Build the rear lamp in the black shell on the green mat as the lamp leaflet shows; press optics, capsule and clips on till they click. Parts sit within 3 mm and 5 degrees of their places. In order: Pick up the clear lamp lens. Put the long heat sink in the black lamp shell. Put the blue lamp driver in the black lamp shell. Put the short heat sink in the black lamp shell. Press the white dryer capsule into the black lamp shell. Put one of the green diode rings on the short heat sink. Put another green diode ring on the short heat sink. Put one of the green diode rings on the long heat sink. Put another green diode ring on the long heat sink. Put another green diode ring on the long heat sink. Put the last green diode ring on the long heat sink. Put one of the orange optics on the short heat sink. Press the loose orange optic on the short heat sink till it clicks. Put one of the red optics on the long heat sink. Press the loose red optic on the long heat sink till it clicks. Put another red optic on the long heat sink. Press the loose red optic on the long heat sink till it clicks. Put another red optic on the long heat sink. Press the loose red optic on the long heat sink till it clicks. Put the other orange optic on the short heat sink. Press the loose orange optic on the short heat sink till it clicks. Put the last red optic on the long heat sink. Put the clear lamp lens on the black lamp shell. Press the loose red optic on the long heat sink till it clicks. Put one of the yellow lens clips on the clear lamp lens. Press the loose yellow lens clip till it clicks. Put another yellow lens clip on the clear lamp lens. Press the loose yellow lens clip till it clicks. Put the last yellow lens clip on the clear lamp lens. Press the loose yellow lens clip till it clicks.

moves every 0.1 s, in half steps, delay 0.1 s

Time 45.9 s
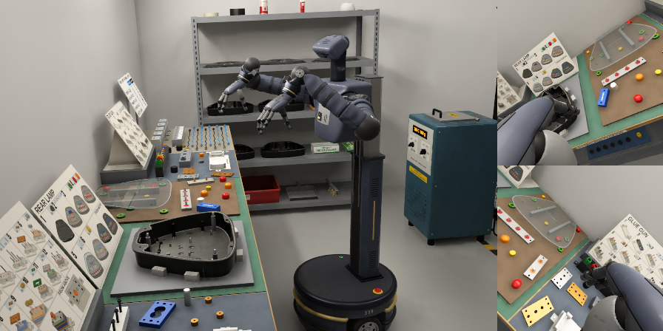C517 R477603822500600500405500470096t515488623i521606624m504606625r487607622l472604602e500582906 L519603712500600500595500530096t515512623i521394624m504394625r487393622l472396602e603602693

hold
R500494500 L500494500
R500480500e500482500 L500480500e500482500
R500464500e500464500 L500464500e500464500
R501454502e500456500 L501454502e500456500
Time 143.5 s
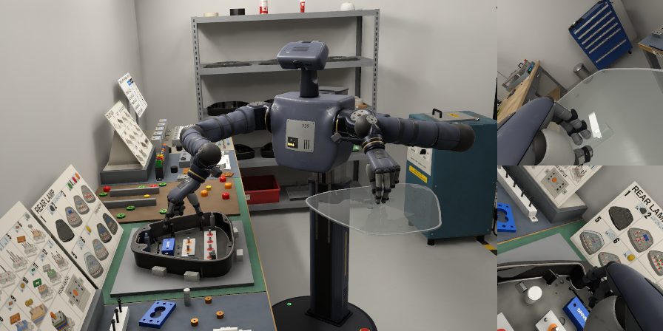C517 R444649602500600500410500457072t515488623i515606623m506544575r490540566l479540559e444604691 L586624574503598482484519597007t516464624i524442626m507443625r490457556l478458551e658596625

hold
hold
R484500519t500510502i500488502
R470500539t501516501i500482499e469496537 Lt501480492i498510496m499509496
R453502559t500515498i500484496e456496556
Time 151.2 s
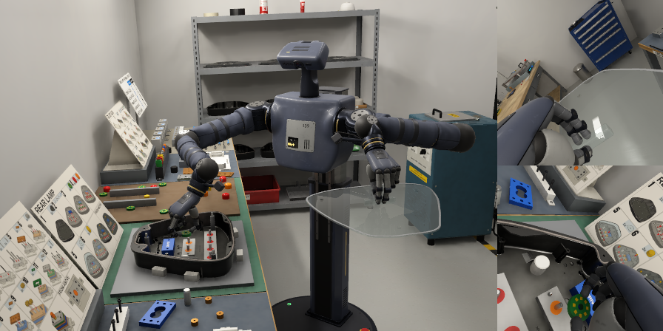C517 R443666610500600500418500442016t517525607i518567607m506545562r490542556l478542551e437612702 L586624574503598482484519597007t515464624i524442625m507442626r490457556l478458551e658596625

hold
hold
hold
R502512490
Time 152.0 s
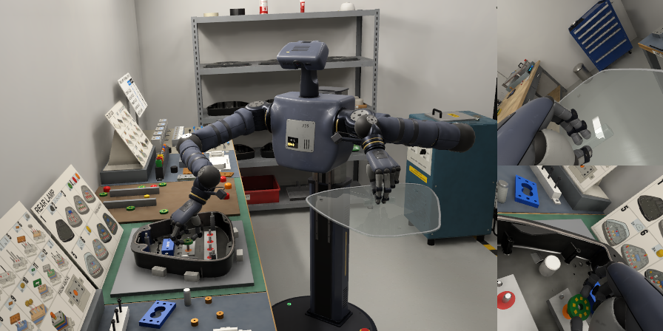C517 R444671607500600500418500442016t517525607i518567607m506545562r490542556l478542551e440615699 L586624574503598482484519597007t515464624i524442625m507442626r490457556l478458551e658596625

R500512503
R500516503t501507496i500492498r500501500
R500518500
R500518500
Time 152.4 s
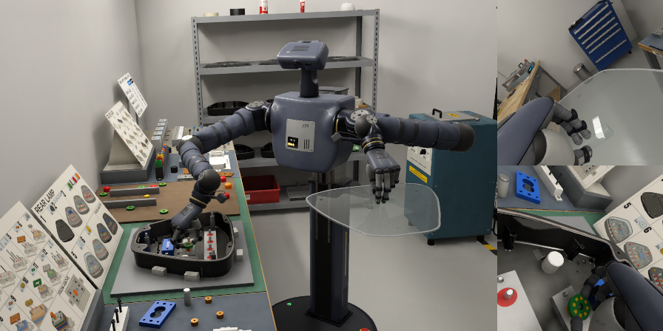C517 R444674607500600500418500442016t518525607i517567608m506545562r490543556l478542551e440616699 L586624574503598482484519597007t516464624i524442625m507442626r490457556l478458551e658596625

R500518503
hold
R498502501
hold
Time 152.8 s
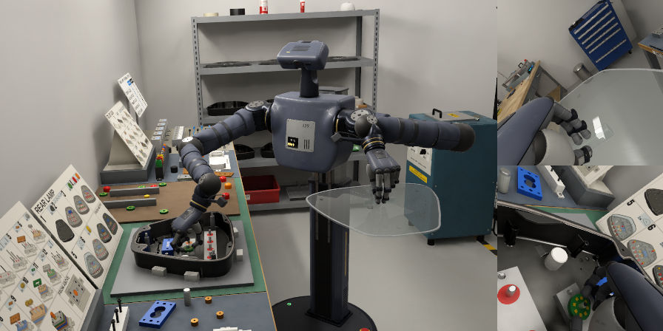C517 R444676608500600500418500442016t518525606i517567608m506545562r490543556l478542551e440618699 L586624574503598482484519597007t516464624i524442625m507442626r490457556l478458551e658596625

hold
Rt500503499i501496499
Rt501500500i500499500
Rt500498500i500501500
Rt499497500i499503500
Rt499496500i499504500
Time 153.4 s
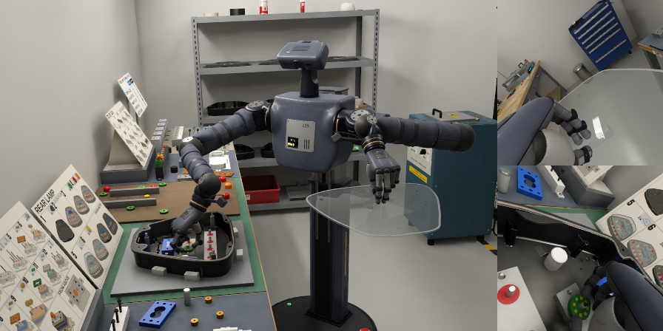C517 R444676608500600500418500442018t518524606i517568609m506545562r490543556l478542551e440618699 L586624574503598482484519597007t516464624i524442625m507442626r490457556l478458551e658596625

Rt499493501i499509500m500499503r500499502l500499501
Rt499495500i499508499m500499507r500498504l501498505
Ri499507499m500498507r500499503l500499503
Ri500501499m500500506r500499506l501498503 Lt503481493
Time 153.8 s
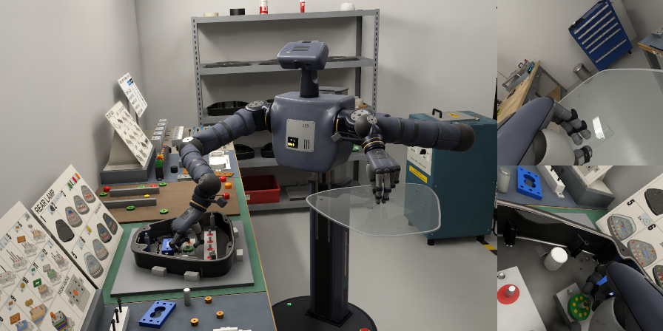C517 R444676608500600500418500442028t517518607i516577608m506543567r490541559l478540554e440618699 L586624574503598482484519597007t516464624i524442625m507442626r490457556l478458551e658596625

Rt499500500i500499500m500500505l501498503
R500486503i500498500r500499505
R500466503r500500502
R495446515i500499500m500500501r500500502l500500501e484470512
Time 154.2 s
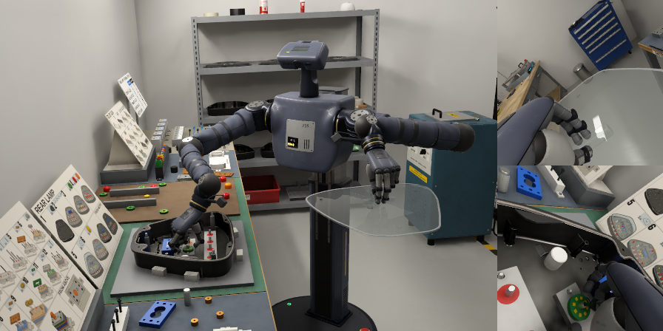C517 R444675608500600500418500442028t516517607i516577608m506543573r490540565l479538558e440616700 L586624574503598482484519597007t516464624i524442625m507443626r490457556l478458551e658596625

R489434533l500500501e471462531
R479438555
R470456579l500501501
R463476595
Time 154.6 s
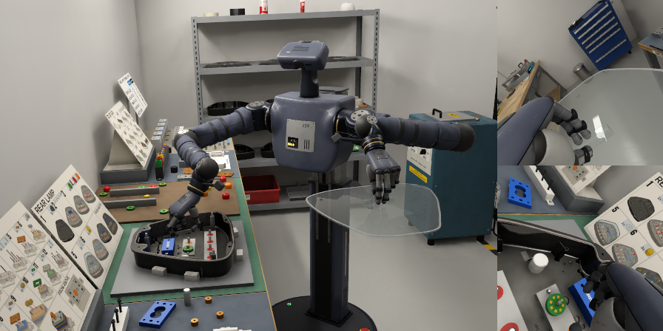C517 R441662616500600500418500442027t516517607i516576608m506543574r490540566l479538559e432610710 L586624574503598482484519597007t516465624i524442625m507443626r490457556l478458551e658596625

R463490601
R463498601e467494600
R463502601e475488599
R465502600
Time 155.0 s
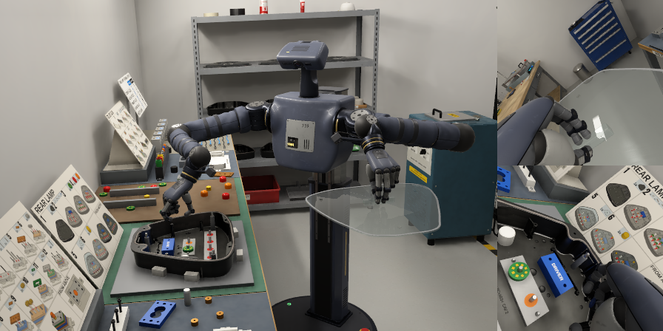C517 R432660640500600500418500442027t516517607i516576608m506543574r490540566l478539559e425609732 L586624574503598482484519597007t516464624i524442625m507443626r490457556l478458551e658596625

R465500600
R463500601
R462500599
R462502599
